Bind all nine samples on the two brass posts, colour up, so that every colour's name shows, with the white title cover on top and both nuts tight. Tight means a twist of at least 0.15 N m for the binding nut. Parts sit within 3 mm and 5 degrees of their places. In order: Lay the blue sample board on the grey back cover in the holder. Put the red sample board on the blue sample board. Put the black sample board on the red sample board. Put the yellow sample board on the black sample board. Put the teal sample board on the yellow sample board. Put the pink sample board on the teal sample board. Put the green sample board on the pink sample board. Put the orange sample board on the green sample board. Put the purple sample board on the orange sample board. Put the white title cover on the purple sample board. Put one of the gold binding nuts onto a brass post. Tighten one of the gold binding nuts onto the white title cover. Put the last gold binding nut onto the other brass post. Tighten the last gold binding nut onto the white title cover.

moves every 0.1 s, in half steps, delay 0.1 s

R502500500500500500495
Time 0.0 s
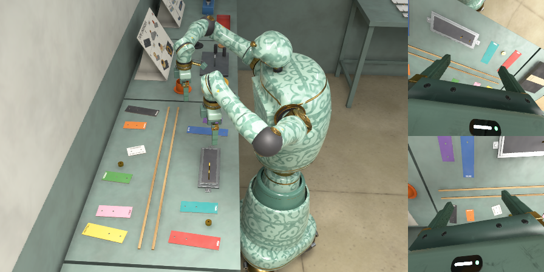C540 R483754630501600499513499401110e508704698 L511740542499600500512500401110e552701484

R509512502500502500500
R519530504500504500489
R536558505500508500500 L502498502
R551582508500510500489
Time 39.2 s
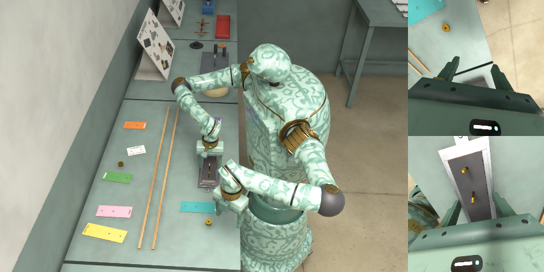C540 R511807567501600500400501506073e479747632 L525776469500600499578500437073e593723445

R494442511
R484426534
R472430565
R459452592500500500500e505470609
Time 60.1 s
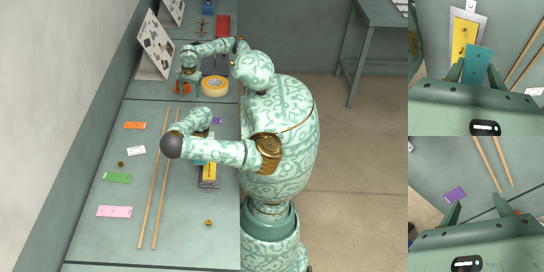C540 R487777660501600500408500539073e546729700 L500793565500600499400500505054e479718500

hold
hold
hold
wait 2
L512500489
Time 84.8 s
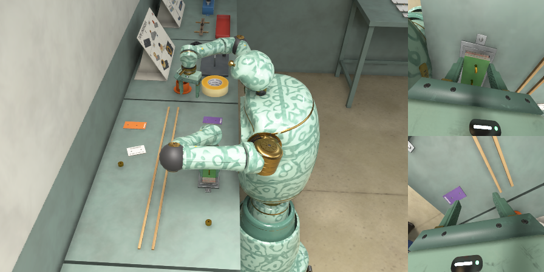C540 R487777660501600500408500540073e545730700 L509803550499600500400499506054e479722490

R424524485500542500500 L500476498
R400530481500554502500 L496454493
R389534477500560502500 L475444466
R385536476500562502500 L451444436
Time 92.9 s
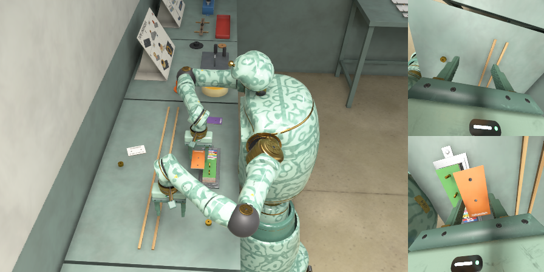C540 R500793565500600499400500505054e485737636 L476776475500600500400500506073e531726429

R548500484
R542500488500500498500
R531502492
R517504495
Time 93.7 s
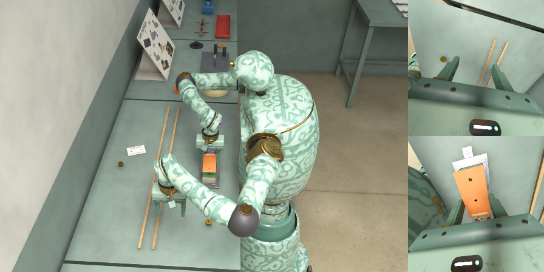C540 R511795562501600499400501505054e484740630 L476776475500600500400500506073e531726429

R500510500
R500514502
R500520502
R502522500
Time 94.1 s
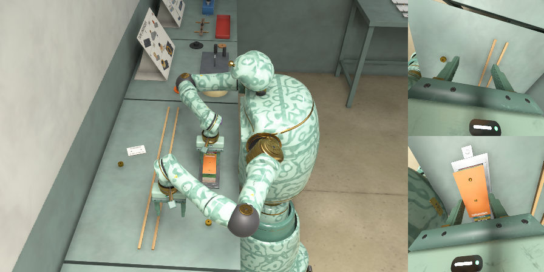C540 R511798562501600499400501505054e485742630 L476776475500600500400500506073e531726429

R502522500
R500518500
R500510502
R500504502
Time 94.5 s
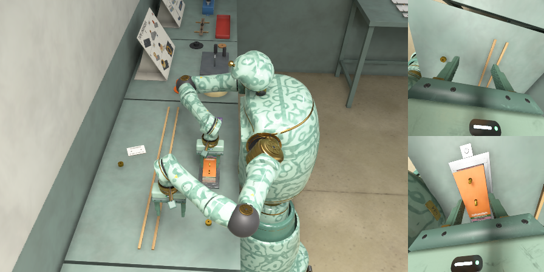C540 R511802562501600499400501505054e485744630 L476776475500600500400500506073e531726429

hold
hold
R502500500500500500519
hold
hold
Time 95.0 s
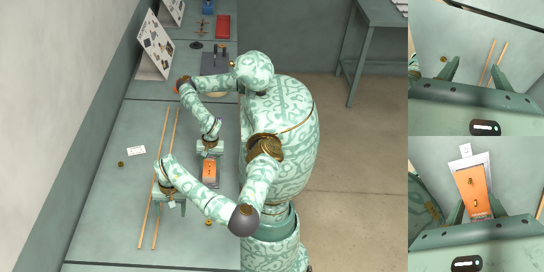C540 R511802562501600499400501505069e485744630 L476776475500600500400500506073e531726429

hold
R500488502
R500466502500502500500
R501454526500512500500
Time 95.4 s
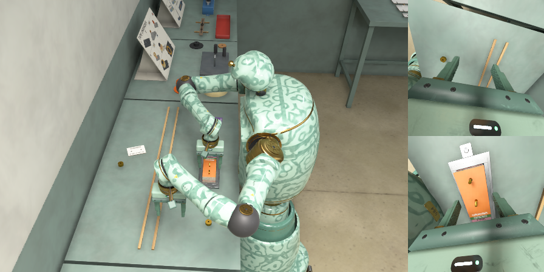C540 R511801562501600499400501505073e485742630 L476776475500600500400500506073e531726429

R501458565500532500500e510490569
R493474599500550500500e523504608
R483490618500560500500e538508631
R471498622502564500500e554508638
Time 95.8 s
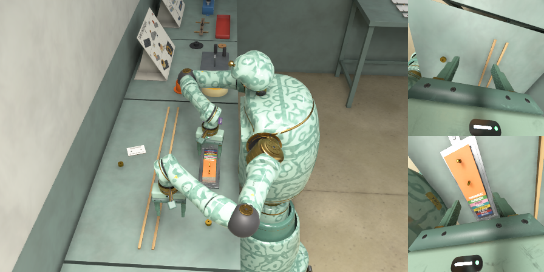C540 R510794574501600499403501525073e487741643 L476776475500600500400500506073e531726429

R461500620502566500500e570504635
R458500618502562500500
R463502622502558500500
R472500624502556500500
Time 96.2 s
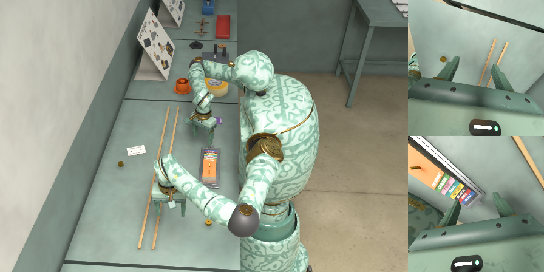C540 R502793602501600498428502569073e506742678 L476776475500600500400500506073e531726429

R482500624502554502500
R494500626502552502500
R507500627502552500500
R519502625502552500500
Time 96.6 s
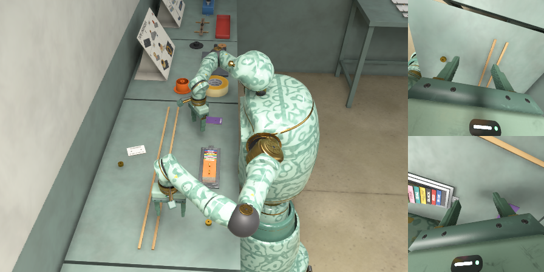C540 R498794628500600499460501591073e532739696 L476776475500600500400500506073e531726429

R530504622502554500500
R542518610500552500500
R551542594500550500500
R547554564502540500500
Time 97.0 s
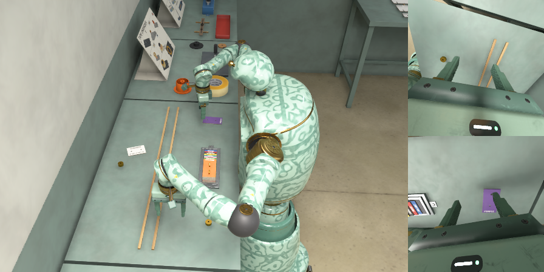C540 R505796652500600498497502600073e561735702 L476776475500600500400500506073e531726429

R529550535502522500500
R513536514502508500500
hold
hold
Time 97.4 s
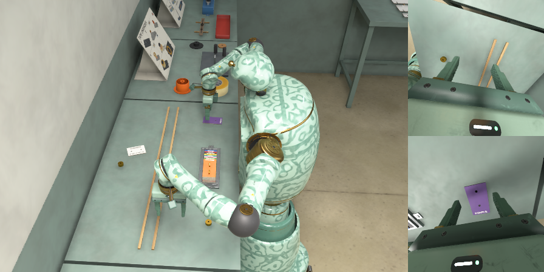C540 R510806659500600499512501599073e566734702 L476776475500600500400500506073e531726429

hold
hold
R500500500
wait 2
R500514500
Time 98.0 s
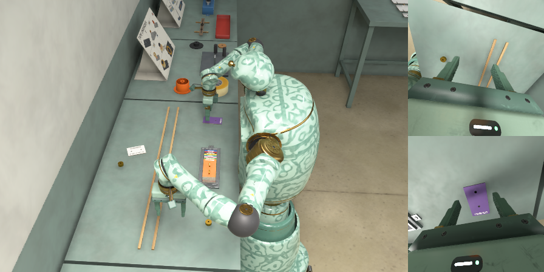C540 R510806659500600499511501599073e566734702 L476776475500600500400500506073e531726429

R498528500
R498534500
R498530500
R500522500
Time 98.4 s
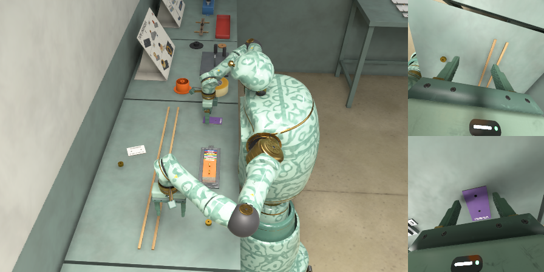C540 R510811659500600499512501599073e564735702 L476776475500600500400500506073e531726429

R500512500500502502500
hold
hold
hold
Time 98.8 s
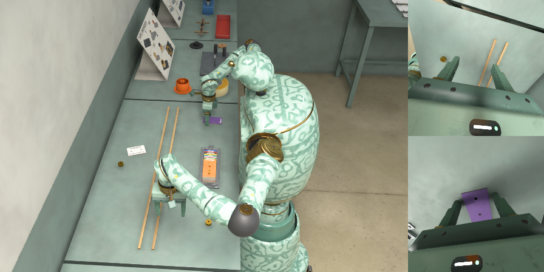C540 R510814659500600499512501599073e563735702 L476776475500600500400500506073e531726429

R502500500500500500460
R502500500500500500460
R502500502500500500460
R500500502500498500490
R500500500500500500490
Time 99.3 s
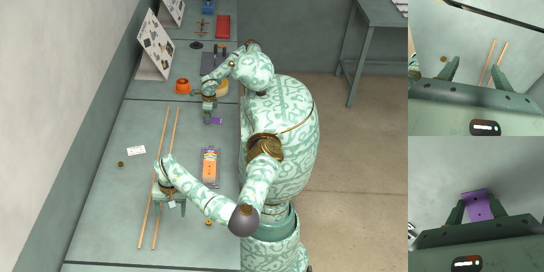C540 R510814659500600499512501599054e564735702 L476776475500600500400500506073e531726429

R500500500500500500490
hold
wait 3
R500476498
R495450493500496500500
